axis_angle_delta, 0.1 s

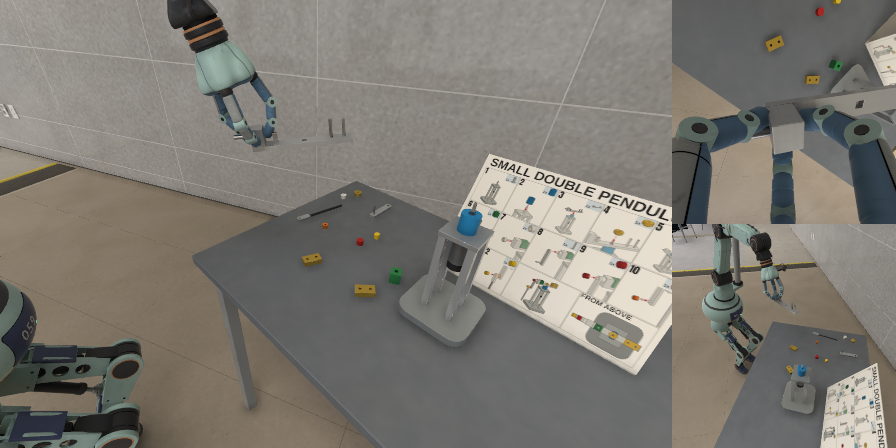R 548 -148 346, 34 -8 -94, 53 -81 26, 20, tips 0 -21 146, 16 10 146, -14 6 145. Base. Camera 411 -700 529, 41 73 -56, 88 -47 4

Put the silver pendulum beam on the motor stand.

position: 0.0 0.0 0.1; rotation: -0.01 -0.99 0.15 0.2; gripper: 0.5; thumb: 0.2 3.0 -1.8; index: -2.6 -2.7 -2.5; middle: 1.1 -1.2 -0.8
base: 0.2 -2.7 3.6
